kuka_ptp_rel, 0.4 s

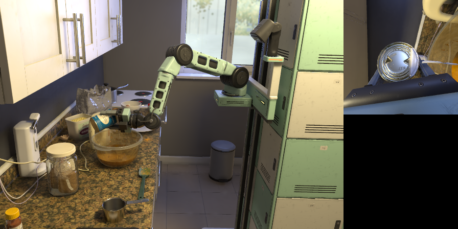R joints -29 65 12 90 -139 77 43, 870 191 1133, 100 -10 -2, -5 -38 -92, 72. Torso joints 876. Camera 583 1480 1592, -2 -95 -31, -100 1 3

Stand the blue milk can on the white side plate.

PTP_REL {A1 -0.21, A2 0.59, A3 -0.42, A4 0.28, A5 -1.99, A6 5.04, A7 5.82}
GRIP(62.0)
